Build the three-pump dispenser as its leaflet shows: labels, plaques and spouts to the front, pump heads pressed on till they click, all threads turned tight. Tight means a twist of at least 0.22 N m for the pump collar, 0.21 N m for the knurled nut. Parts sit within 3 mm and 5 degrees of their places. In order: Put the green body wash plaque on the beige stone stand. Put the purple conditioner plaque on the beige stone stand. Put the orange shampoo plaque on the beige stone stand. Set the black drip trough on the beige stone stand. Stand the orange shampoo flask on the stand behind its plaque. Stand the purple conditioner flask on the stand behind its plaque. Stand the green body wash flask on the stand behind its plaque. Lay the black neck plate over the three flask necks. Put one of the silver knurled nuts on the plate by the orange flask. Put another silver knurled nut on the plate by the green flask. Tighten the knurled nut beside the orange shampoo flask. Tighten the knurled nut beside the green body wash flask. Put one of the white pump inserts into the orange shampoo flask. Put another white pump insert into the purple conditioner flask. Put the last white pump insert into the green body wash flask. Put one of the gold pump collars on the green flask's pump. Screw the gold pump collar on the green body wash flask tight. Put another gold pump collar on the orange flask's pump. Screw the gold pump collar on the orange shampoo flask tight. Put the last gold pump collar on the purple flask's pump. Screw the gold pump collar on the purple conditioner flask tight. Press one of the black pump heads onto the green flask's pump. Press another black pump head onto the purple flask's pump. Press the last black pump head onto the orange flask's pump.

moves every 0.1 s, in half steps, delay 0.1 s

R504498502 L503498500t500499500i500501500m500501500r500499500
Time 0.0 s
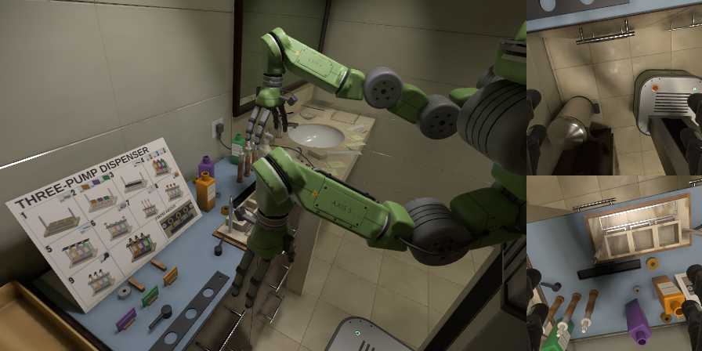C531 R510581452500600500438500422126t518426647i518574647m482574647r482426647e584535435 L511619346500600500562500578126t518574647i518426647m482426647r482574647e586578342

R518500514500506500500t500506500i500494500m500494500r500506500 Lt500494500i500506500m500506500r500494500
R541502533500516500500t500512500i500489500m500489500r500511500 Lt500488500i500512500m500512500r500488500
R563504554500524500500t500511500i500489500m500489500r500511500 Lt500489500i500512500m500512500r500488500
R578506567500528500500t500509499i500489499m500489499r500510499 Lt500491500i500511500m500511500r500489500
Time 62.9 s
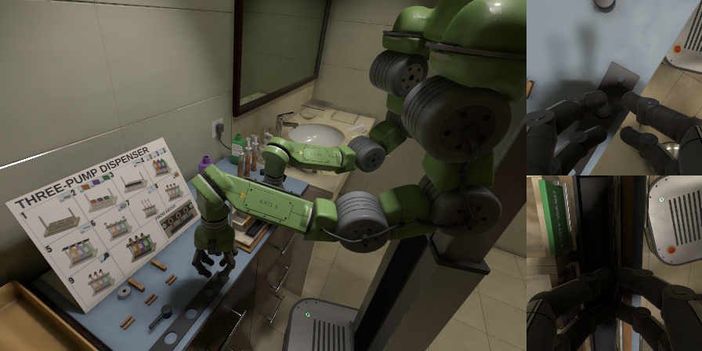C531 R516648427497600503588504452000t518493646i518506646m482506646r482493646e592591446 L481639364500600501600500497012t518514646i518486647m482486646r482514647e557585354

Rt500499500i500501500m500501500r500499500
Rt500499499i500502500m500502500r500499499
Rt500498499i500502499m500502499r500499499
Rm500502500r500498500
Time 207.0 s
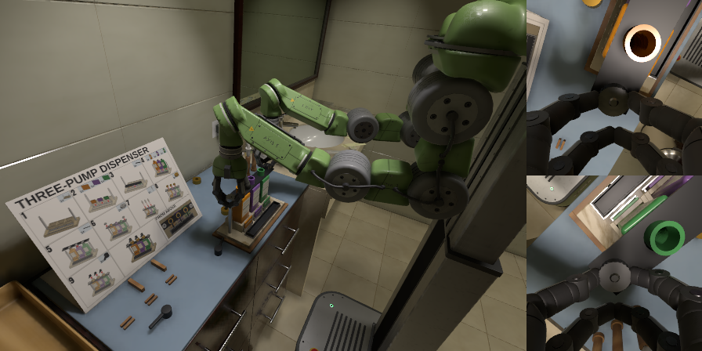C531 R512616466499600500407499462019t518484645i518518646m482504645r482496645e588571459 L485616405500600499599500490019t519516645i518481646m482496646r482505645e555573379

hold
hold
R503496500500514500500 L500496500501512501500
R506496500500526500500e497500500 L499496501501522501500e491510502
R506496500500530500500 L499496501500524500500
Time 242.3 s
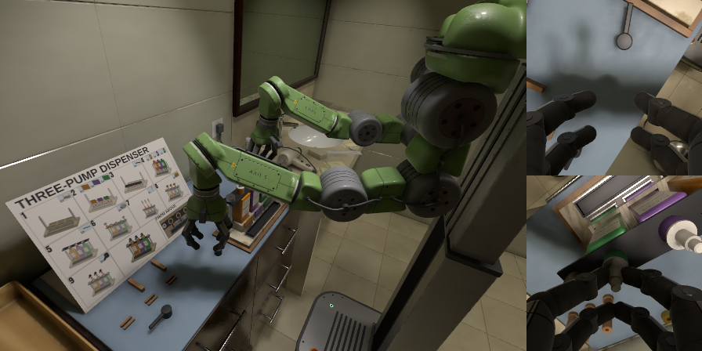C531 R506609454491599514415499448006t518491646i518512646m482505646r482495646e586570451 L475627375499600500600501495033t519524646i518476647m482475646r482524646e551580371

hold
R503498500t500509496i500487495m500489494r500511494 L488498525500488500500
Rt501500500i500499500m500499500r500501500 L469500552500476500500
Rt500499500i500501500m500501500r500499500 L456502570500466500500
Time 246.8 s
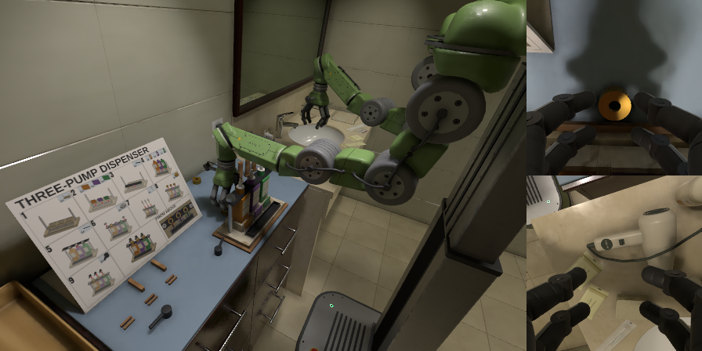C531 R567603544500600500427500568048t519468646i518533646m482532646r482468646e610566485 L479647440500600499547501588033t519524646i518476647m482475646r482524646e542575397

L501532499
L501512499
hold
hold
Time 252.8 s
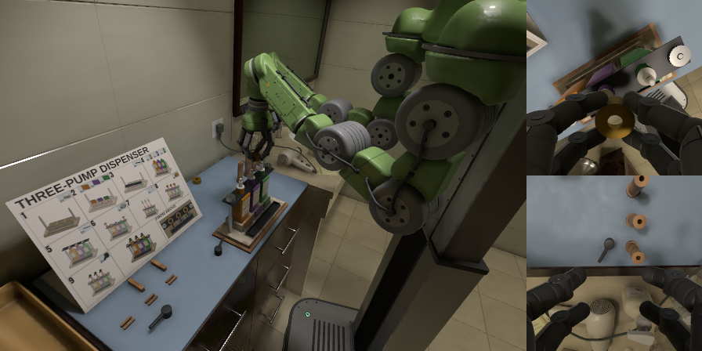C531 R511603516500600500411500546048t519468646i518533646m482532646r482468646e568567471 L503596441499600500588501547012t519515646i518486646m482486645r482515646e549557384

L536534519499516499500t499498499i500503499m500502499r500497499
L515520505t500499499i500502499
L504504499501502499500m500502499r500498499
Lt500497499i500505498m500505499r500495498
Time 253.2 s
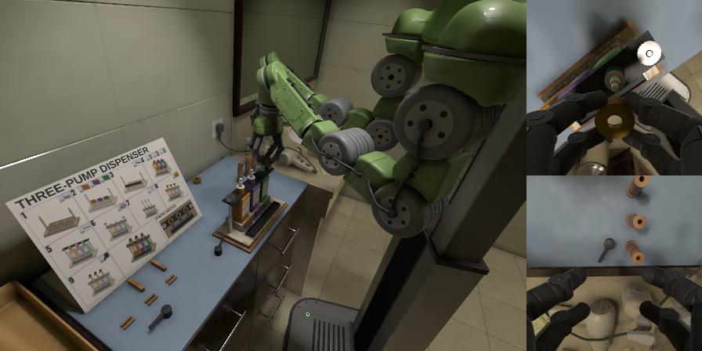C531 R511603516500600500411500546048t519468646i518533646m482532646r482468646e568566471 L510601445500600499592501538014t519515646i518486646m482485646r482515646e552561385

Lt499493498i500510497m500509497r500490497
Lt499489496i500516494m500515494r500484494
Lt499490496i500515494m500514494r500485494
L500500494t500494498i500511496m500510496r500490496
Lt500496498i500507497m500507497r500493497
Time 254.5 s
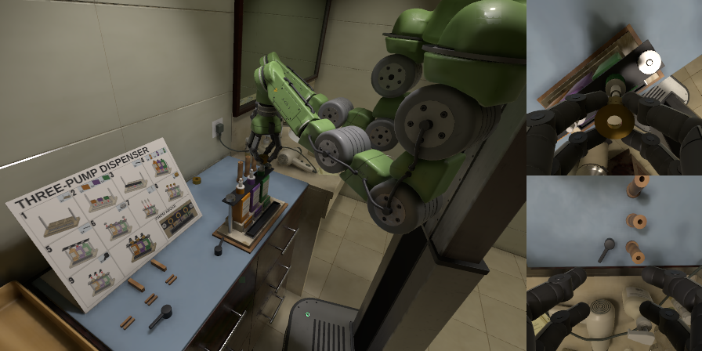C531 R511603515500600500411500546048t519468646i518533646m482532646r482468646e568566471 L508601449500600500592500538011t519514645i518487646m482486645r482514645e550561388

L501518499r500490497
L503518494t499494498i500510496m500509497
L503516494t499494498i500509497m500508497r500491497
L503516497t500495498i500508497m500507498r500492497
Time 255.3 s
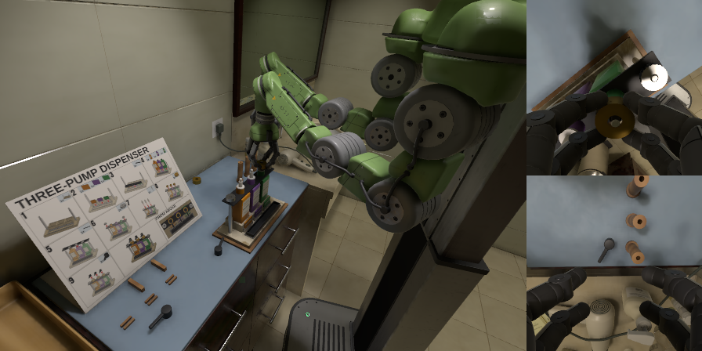C531 R511603516500600500411500546048t519468646i518533646m482532646r482468646e568566471 L507608450500600500592500538012t519515646i518486646m482486646r482515646e550566389

L502512496t499499499m501502499r501497499
L502518496t499497499i501505498m501504499r501495499
Lt500495498i501509497m501507498r501492497
Lt500491497i501514495m501513496r500486495
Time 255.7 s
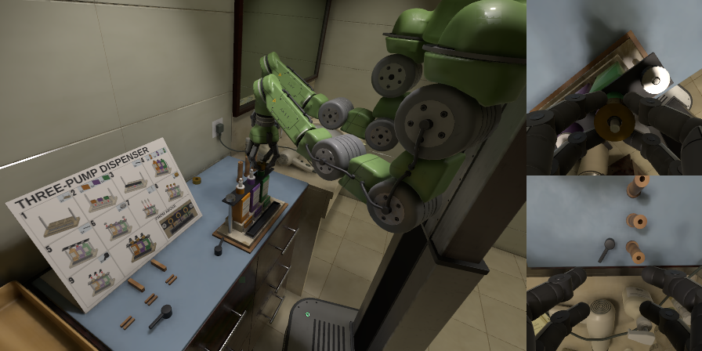C531 R511603515500600500411500546048t519468646i518533646m482532646r482468646e568566471 L508610450499600501592500538013t518515645i518486646m482486645r482515645e550567388

Lt500489495i500517493m500516493r500484493
Lt499489496
Lt499491497i500514495m500513495r500486495
L502504496
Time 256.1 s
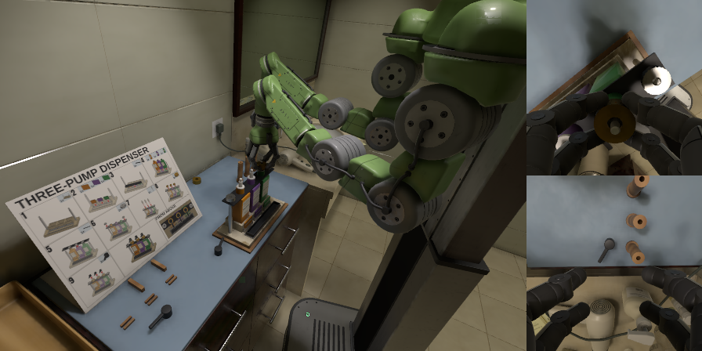C531 R511603515500600500411500546048t519468646i518533646m482532646r482468646e568566471 L507611450499600501592500538011t519514645i518487645m482487645r482514645e550567388

L502502496
L501502499t499492497i501512495m501511496r501488496
L500502500t499494498i501510496m501509497r501490497
L499502499t500495498i501508497m501507498r501491497
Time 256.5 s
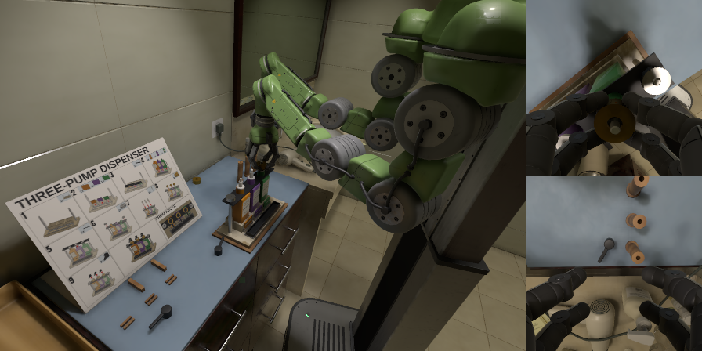C531 R511603516500600500411500546048t519468646i518533646m482532646r482468646e568566471 L507610451500600500592500538011t519514645i518487646m482487645r482515645e550567389

L499502496t500496498i501507497m501506498r501493497
L500502492t500496499i501506498m501505499r501494498
Li501505498
L505502493t499494498i501509497m501508497r501490497
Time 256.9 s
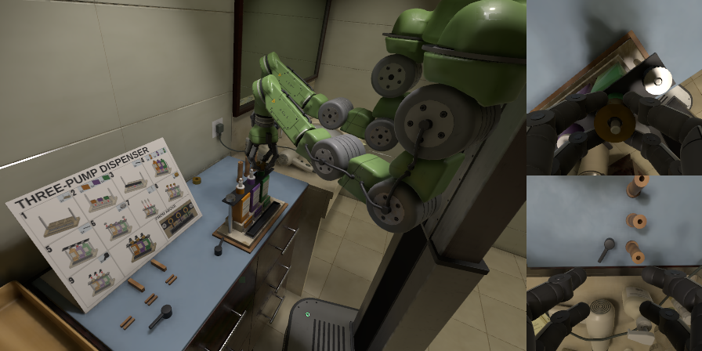C531 R511603516500600500411500546048t519468646i518533646m482532646r482468646e568566471 L507610450500600500592500538012t519515645i518487646m482486645r482515645e550567388

Lt499495498i501508497m501507497r501491497
L506502497t499496498i501506498m501505498r501494498
Lt499497499i501505498m501504499r501495499
L504502499r501495499
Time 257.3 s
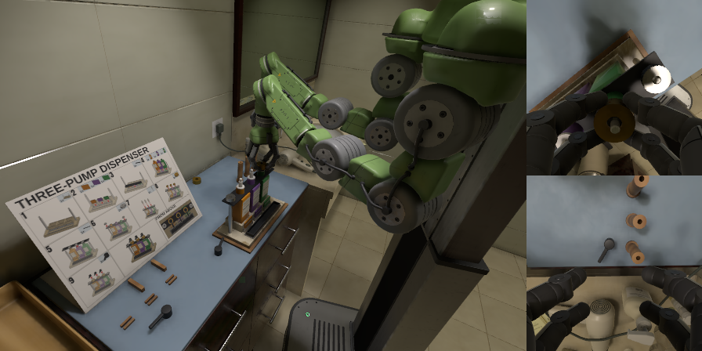C531 R511603516500600500411500546048t519468646i518533646m482532646r482468646e568566471 L508610450500600500592500538012t519515646i518486646m482486646r482515645e550567388

L503502500t500495498i501508497m501508497r501492497
L501504501
L497504500m501507497r501493497
L499504496i501509497m501508497r501492497
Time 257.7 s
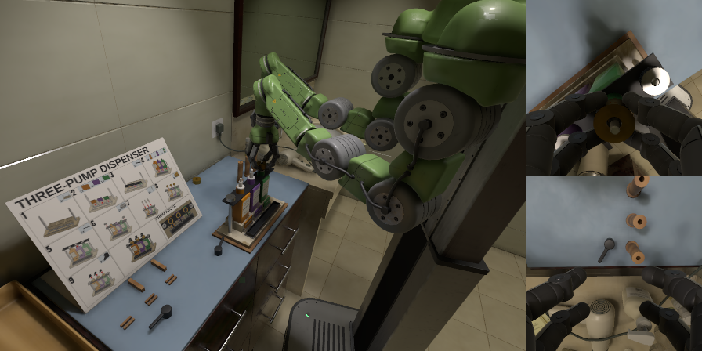C531 R511603515500600500411500546048t519468646i518533646m482532646r482468646e568566471 L508610451500600500592500538012t519514645i518486646m482486645r482515645e550567389

L502506493t499493497i501511495m501510496r501489496
L503508494i501513495m501512496r501488496
Lt499492497i501513495r501487496
L502508496t499491496i501515494m501514494r501485494
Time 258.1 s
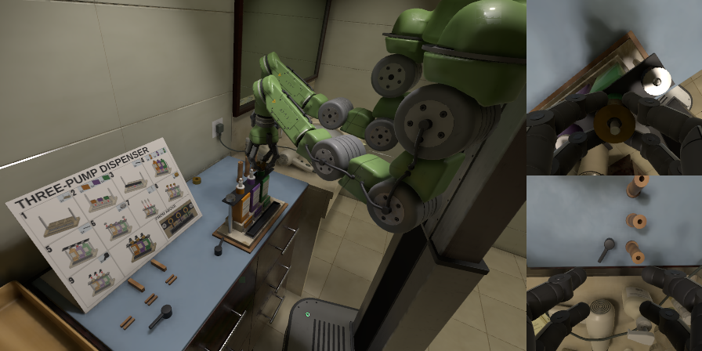C531 R511603515500600500411500546048t519468646i518533646m482532646r482468646e568566471 L507611450499600501592500538011t519514645i518487645m482486645r482514645e550567388

Li501515494
Li501515494
Lt500490496i501516493m501515494r501485494
Lt500492497i500514495m500513495r500487495
L503504494t500497499i500505498m500505498r500495498
L504500496t500501500i500499500m500499500r500501500
L503500497t499501500i500499500m500499500r500501500
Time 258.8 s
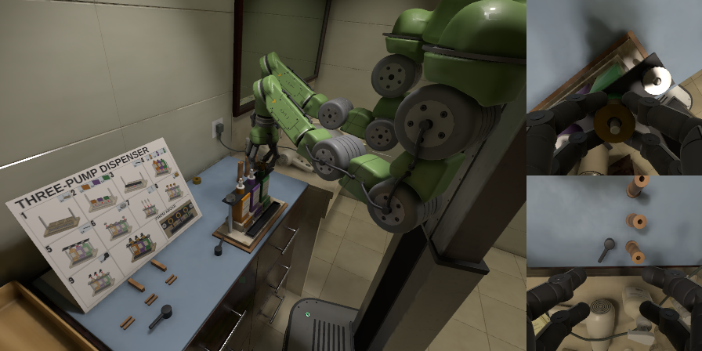C531 R511603516500600500411500546048t519468646i518533646m482532646r482468646e568566471 L507611450500600501592500538011t519514645i518487645m482487645r482514645e550567388

L503500497t499502500i500499500m500498500r500501500
Lt500502500i500498500m500498500r500502500
Lt500502500m500498500
Lr500502500
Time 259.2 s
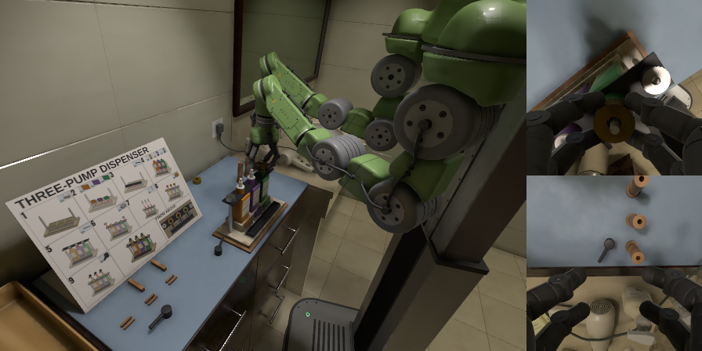C531 R511603516500600500411500546048t519468646i518533646m482532646r482468646e568566471 L508611450500600500592500538017t519517645i518484646m482484645r482517645e550567388

Li500499500
hold
Lr500499500
Lt500501500i500498500m500498500r500500501
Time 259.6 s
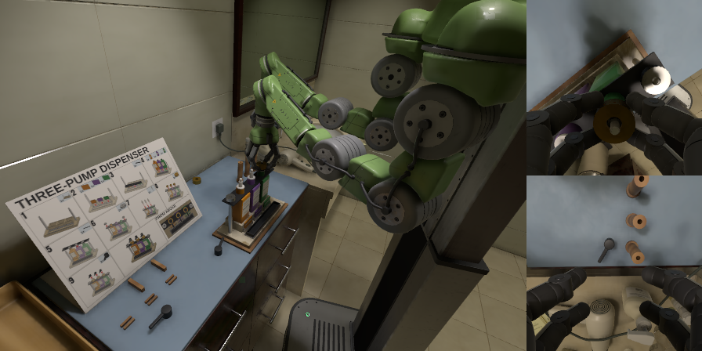C531 R511603516500600500411500546048t519468646i518533646m482532646r482468646e568566471 L508611450500600500592500538019t519518645i518483646m482483645r482518645e550567388

Lt500502501i500497501m500497501r500502501
L500496497
L500490497t500502501m500498501r500502501
L503488497i500498500
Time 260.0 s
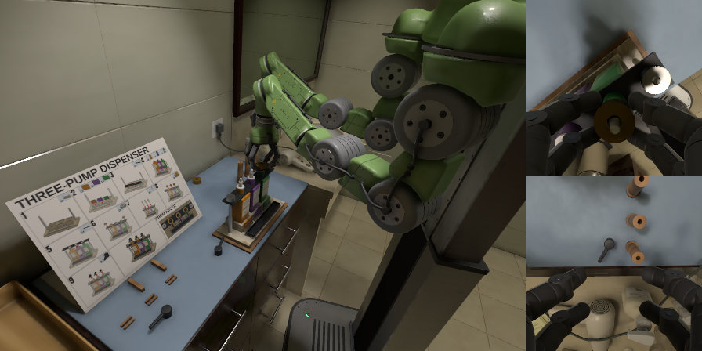C531 R511603516500600500411500546048t519468646i518533646m482532646r482468646e568566471 L508610450500600500592500538023t519519646i518480646m482481646r482519646e550567388

L504492496t500501500m500499500
L504496496t500501500r500501500
L504498496m500499500
L503498494
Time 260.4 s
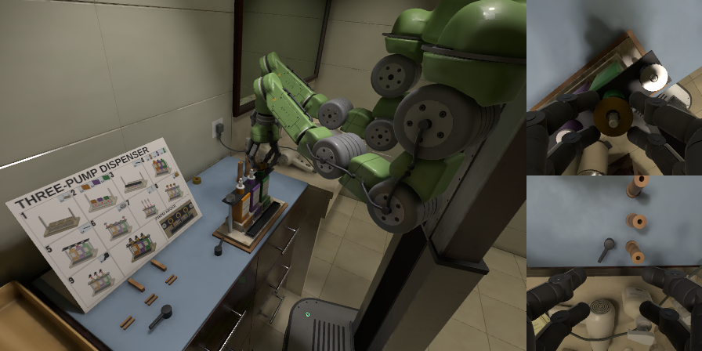C531 R511603516500600500411500546048t519468646i518533646m482532646r482468646e568566471 L508609450500600500592500538026t519521646i518479646m482479646r482521647e551566388

L503500494
L503502497
L500504500
L499506501
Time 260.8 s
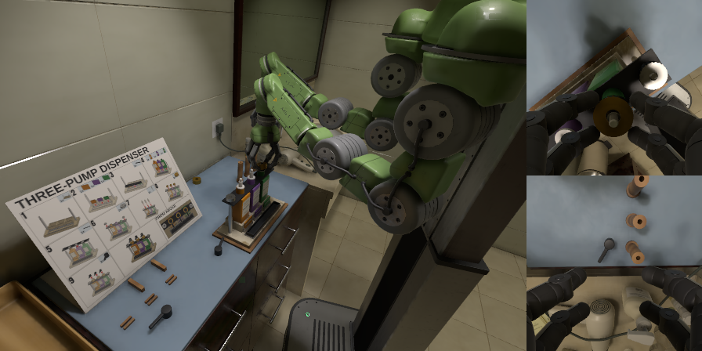C531 R511603516500600500411500546048t519468646i518533646m482532646r482468646e568566471 L508609450500600500592500538026t519521646i518478646m482479646r482521646e551566388

L500510500
L500508497
L502504496
hold
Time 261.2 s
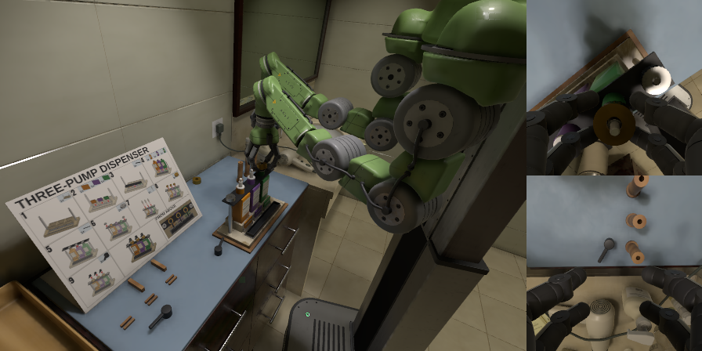C531 R511603516500600500411500546048t519468646i518533646m482532646r482468646e568566471 L508611450500600500592500538026t519521646i518478646m482479646r482521646e551567388

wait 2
Lt500504500i500496500m500496500r500504500
L501498499
Li500497500
hold
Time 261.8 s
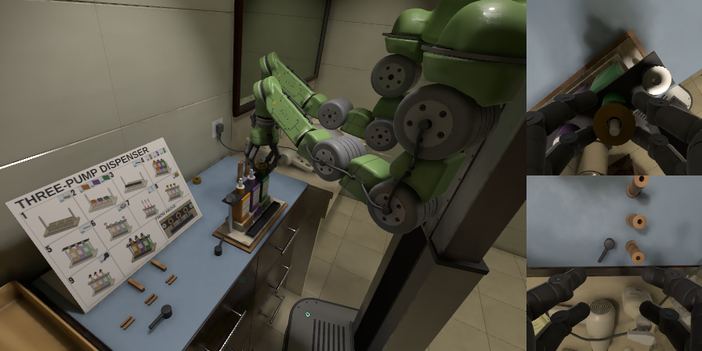C531 R511603516500600500411500546048t519468646i518533646m482532646r482468646e568566471 L508611450500600500592500538030t519523646i518477646m482477646r482523647e551567388

L500498497494500497500
L500496500486500491500
L499494501482500486500
L499492501482500484500
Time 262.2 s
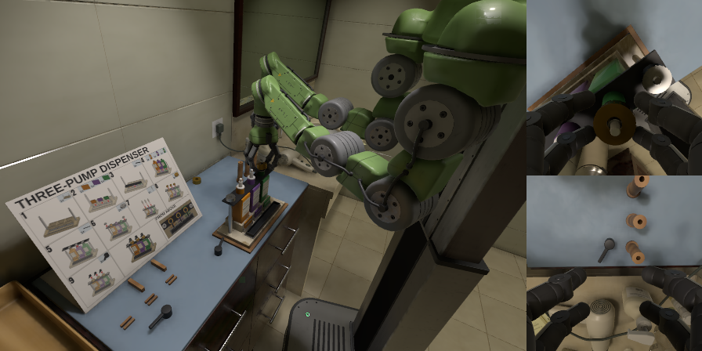C531 R511603515500600500411500546048t519468646i518533646m482532646r482468646e568566471 L508611450503600495592499538034t519525646i518475646m482475646r482525647e549564391

L500492500482500484500
L500492500481500485500e468458542
L501492499485500489500e474470534
L501494499493500495500e486486518
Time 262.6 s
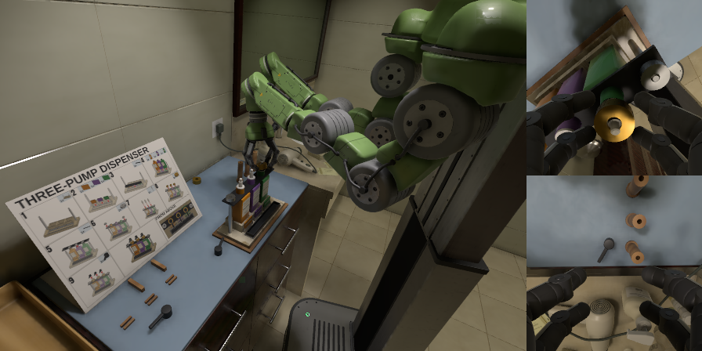C531 R510603516500600500411500546048t519468646i518533646m482532646r482468646e568566471 L508610451515597481592493539034t519525646i518475646m482475646r482525647e542554399

Le494498505
hold
hold
L502500496500500497500t500496500i500505500m500504500r500495500
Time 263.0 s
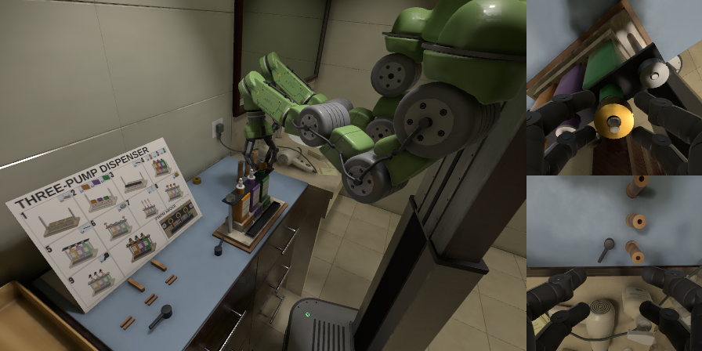C531 R511603516500600500411500546048t519468646i518533646m482532646r482468646e568566471 L508609451517596478592492539034t519525646i518475646m482475646r482525647e541552401

L502500496499500496500e493502504
Lt500496500m500504500r500495500
L502498496t500496500i500505500m500504500r500495500
Lt500496500i500505500m500504500r500495500
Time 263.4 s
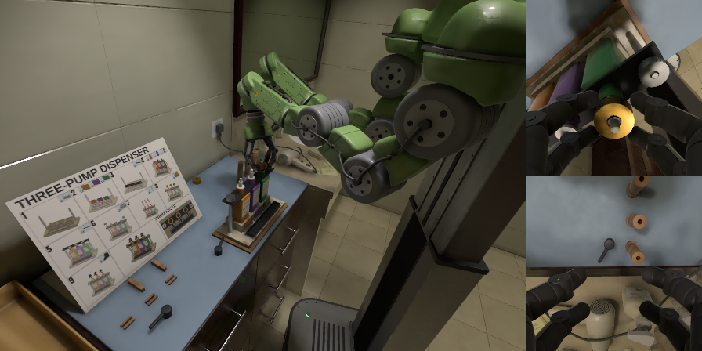C531 R511603516500600500411500546048t519468646i518533646m482532646r482468646e568566471 L508610451519595477592491539026t519521646i518479646m482479646r482521647e540552401

Lt500496500m500504500
Lt500491497i500514495m500513495r500486495
L501498499503500500500t500481491i500528486m500528487r500472486
L503498497508500506500t500482491i500527486r500473486
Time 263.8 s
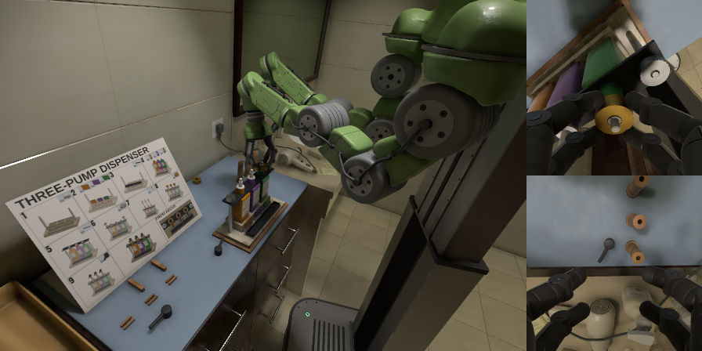C531 R511603516500600500411500546048t519468646i518533646m482532646r482468646e568566471 L508609450519595477592491539015t519516646i518484646m482484646r482515646e540552401

L503496494515500513500t499489496i500519492m500515494r500483493
L506496492520500517500t499492497i500516493m500511496r500487495
L506496492522500518500t499493497i500514494m500508497r500491496e529536460
L505496493522500518500t499494498i500512495m500506498r500493498
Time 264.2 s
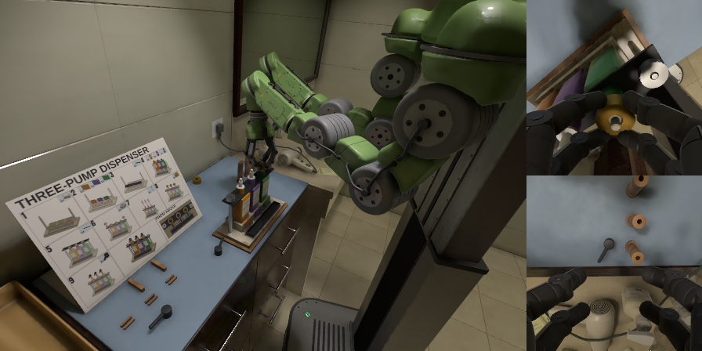C531 R510603516500600500411500546048t519468646i518533646m482532646r482468646e568566471 L508609450511599487592494538012t520514645i518486646m482488644r482511644e545559395

L503498494520500517500t499495498i500510496m500504498r500495498
Lt499496499i500509497m500503499r500496499
L503498497503500503500t499497498i500507497m500502499r500497499
Lr500498499
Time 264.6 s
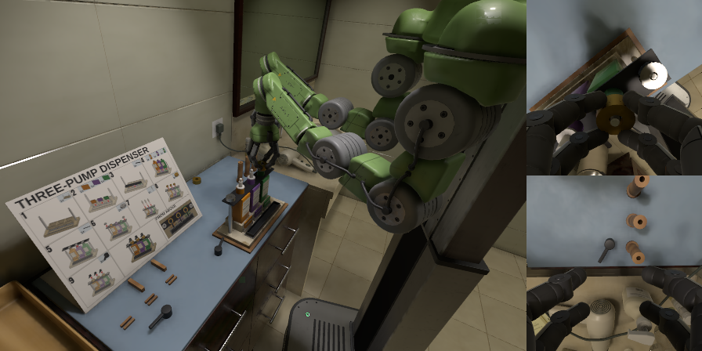C531 R511603515500600500411500546048t519468646i518533646m482532646r482468646e568566471 L508609450500600500592499538013t520515645i518486646m482488645r482511645e550565388

L501500499t499497499i500505498m500501500r500499500
Lt499495499i500507498m500503499r500497499
Lt499491497i500512495m500508497r500491497
Lt499492497r500493497
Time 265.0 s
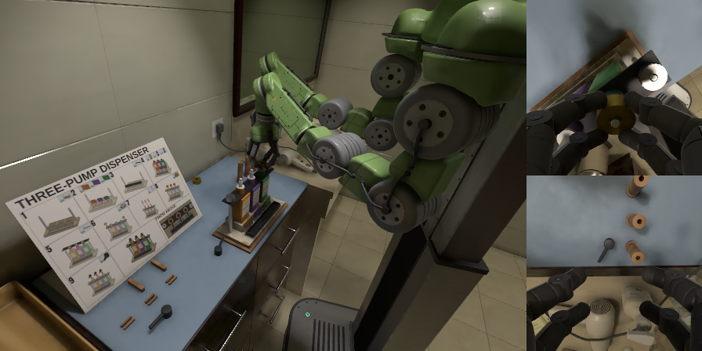C531 R510603516500600500411500546048t519468646i518533646m482532646r482468646e568566471 L508609450500600500592500538014t519515645i518486645m482487645r482512645e550565388

L501498499495500494500t499494498i500511496m500506498r500495498
L500498500486500488500t499496499i501508497m501503499r501497499
L499498501481500482500i501507497m501502499r501498499
L497498503480500481500t499497499i501506498m501501500r501499500
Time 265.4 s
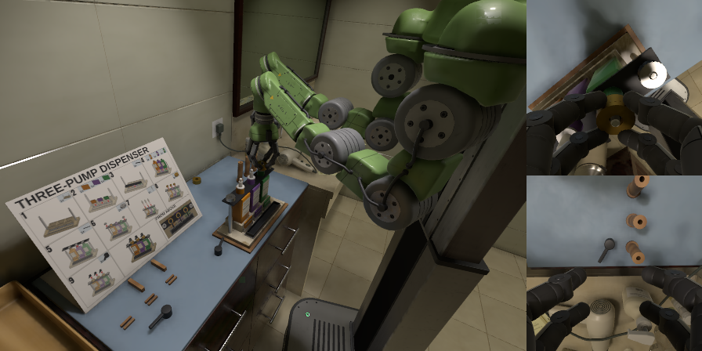C531 R511603515500600500411500546048t519468646i518533646m482532646r482468646e568566471 L508609450504600496592498538013t519515646i518486646m482487645r482512645e548562391

L499498501484500485500i501505498m501500500r501500500
Lt499498499i501504499r501501500
Li501503499m501500500r501501500
Li501503499m501500500r501501500
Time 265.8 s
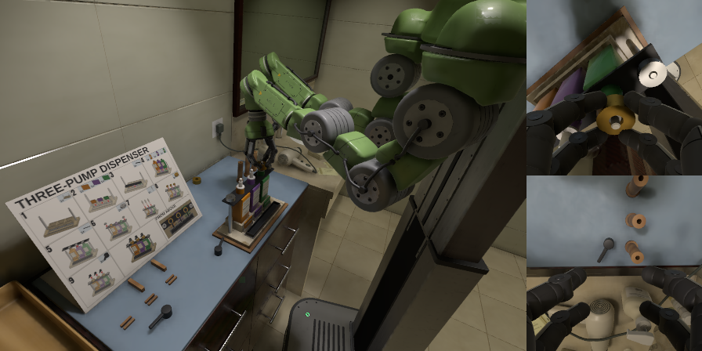C531 R510603516500600500411500546048t519468646i518533646m482532646r482468646e568566471 L508609451515598484592492539014t519516646i518486645m482486645r482512645e543554397

Lt499496498i501505498m501502499r501498499
Lt499494498i501507497m501505498r501495498
Li501509497m501506498r501493498
Lt500492497i501511496m501509497r501491497
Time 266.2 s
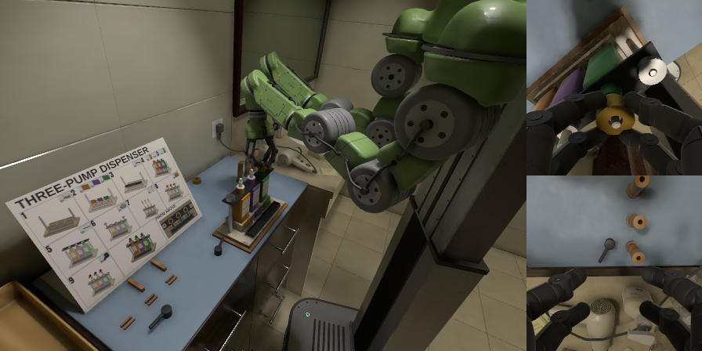C531 R511603515500600500411500546048t519468646i518533646m482532646r482468646e568566471 L508608450515598484592492539014t519515645i518485645m482486645r482513645e543554397

L500498497i501512495m501509496r501491497
Lt500494497i501510496m501506497r501494498
Lt499496498i501508497m501505498r501495498
Li501508497m501504499r501496499
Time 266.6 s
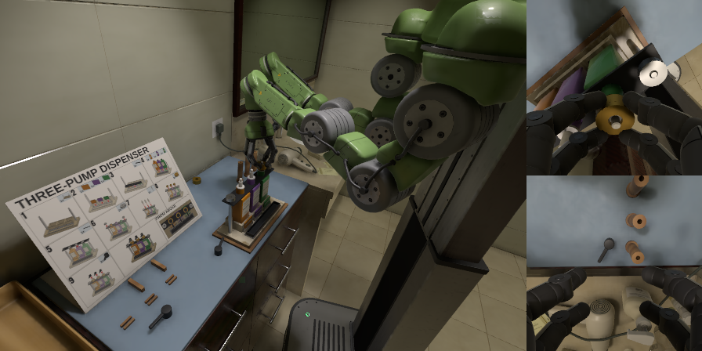C531 R510603516500600500411500546048t519468646i518533646m482532646r482468646e568566471 L507609450515598484592492539013t519514645i518485646m482487645r482513645e543554397

Lt499494498i501510496m501506498r501494498
L501500499i501511496m501507497r501493498
Li501511496
L503502497i501511496m501507497r501493498
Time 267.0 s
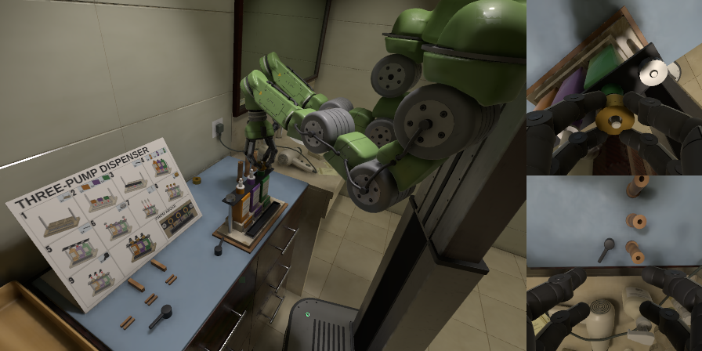C531 R511603516500600500411500546048t519468646i518533646m482532646r482468646e568566471 L508609450515598484592492539013t519515645i518485646m482486645r482513645e543554397

Li501510496m501506498
L503502497t499495498m501505498r501494498
L502502496i501509497m501505498r501494498
L502502496
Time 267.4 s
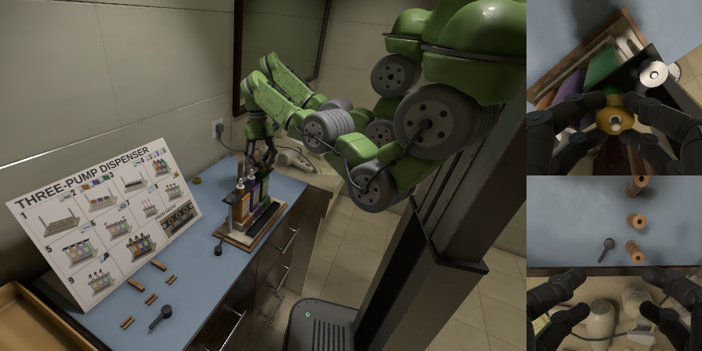C531 R511603516500600500411500546048t519468646i518533646m482532646r482468646e568566471 L508609450515598484592492539013t519515645i518485646m482487645r482513646e543555397

Li501508497m501504498r501495498
Li501508497r501495498
Li501508497m501505498r501495498
Li501509496m501506498r501494498
Li501510496
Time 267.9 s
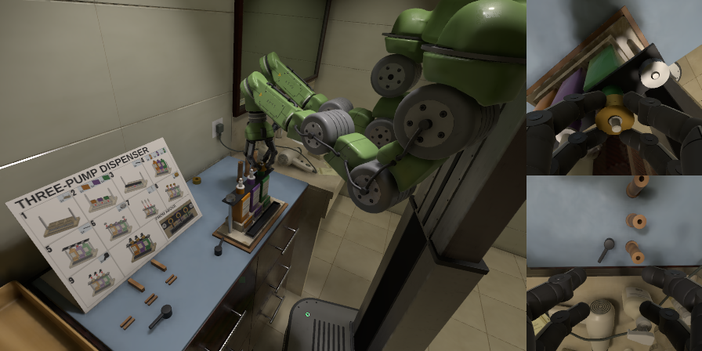C531 R511603516500600500411500546048t519468646i518533646m482532646r482468646e568566471 L508610450515598484592492539013t519515645i518485646m482486645r482513645e543555397

L503498497t500494498m501507498r501493498
Li501511496m501507498
Lm501507498
hold
Lt499496498i501508497m501504498r501494498
Lt499497499i501507498m501502499r501496499
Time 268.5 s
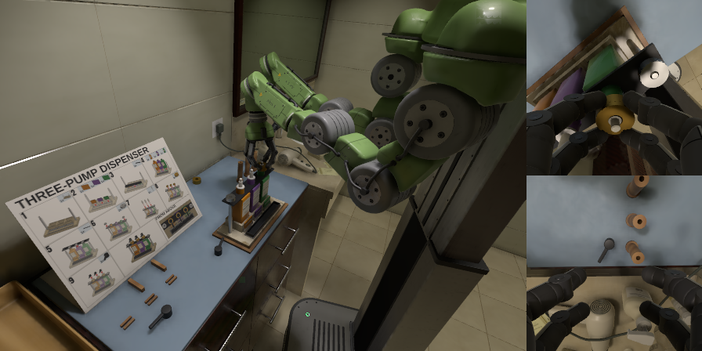C531 R511603516500600500411500546048t519468646i518533646m482532646r482468646e568566471 L508610450515598484592492539013t519515645i518485646m482487645r482513646e543555397

L502500496i501506498m501502499r501497499
L503502497i501507498m501503499r501496499
L503504497i501507498m501503499r501496499
L503506497i501507498m501503499r501496499
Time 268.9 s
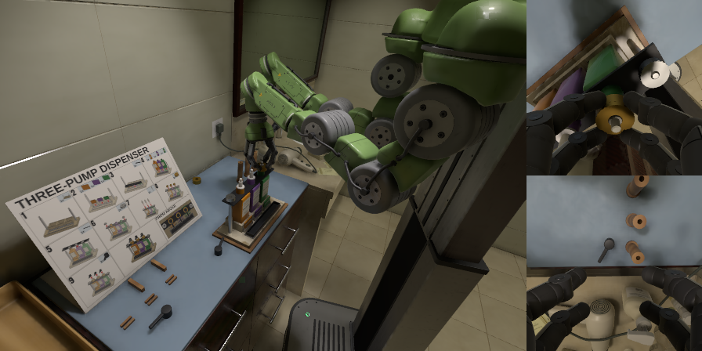C531 R511603516500600500411500546048t519468646i518533646m482532646r482468646e568566471 L508610450515598484592492539014t519515646i518485646m482486645r482514646e543555397

L502506496
Lt499497499i501507497m501503499r501497499
hold
Li501508497m501504499r501496499
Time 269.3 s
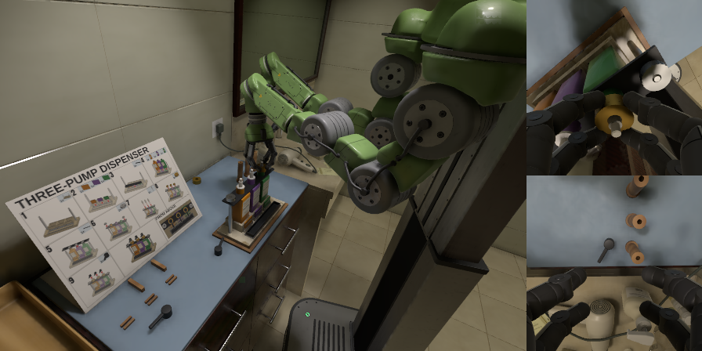C531 R510603516500600500411500546048t519468646i518533646m482532646r482468646e568566471 L508611450515598485592492539015t519515646i518484646m482486645r482513646e543556397

Lt500496498i501510496m501505498r501495498
Li501511496m501506498r501495498
Lt500495498i501511496m501506498r501494498
Lt499493498i501514495m501509497r501491497
Lt499491496i501517493m501511495r501488495
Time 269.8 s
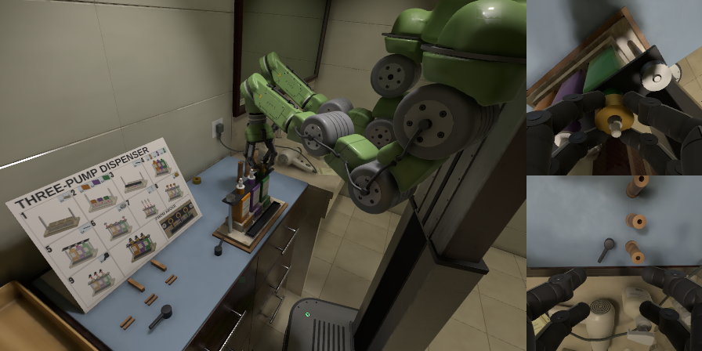C531 R510603516500600500411500546048t519468646i518533646m482532646r482468646e568566471 L508611450515598485592492539014t519515645i518484646m482486645r482513646e543556397

Li501517493m501511495r501488495
Lt499492497i501514494m501509496r501490496
Lt500496498i500508497m500505498r500495498
L503498497t500499500i500501500m500501500r500499500
Lt500501500i500499500m500499500r500501500
Lt500502500i500498500m500499500r500502500
L502500496504500504500t500502500i500498500m500498500r500502500
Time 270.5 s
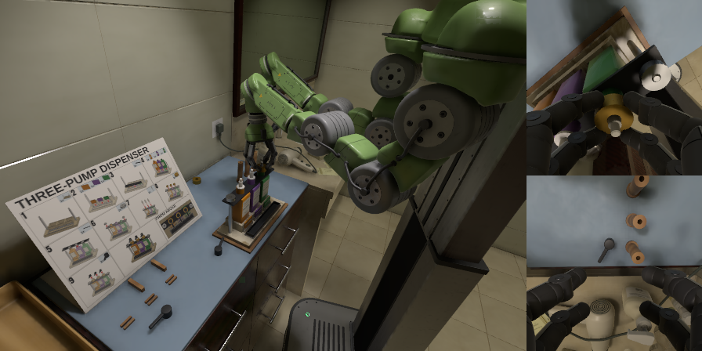C531 R511603516500600500411500546048t519468646i518533646m482532646r482468646e568566471 L508611450515598485592492539016t519515645i518483646m482485645r482514646e543556397

L503500494512498510500t500503500i500498500m500498500r500503500
L505500493519498518500t500508500i500493500m500492500r500510500
L505502493522500521500t499508501m500492501r500511501
L506500495518502516500r500508501
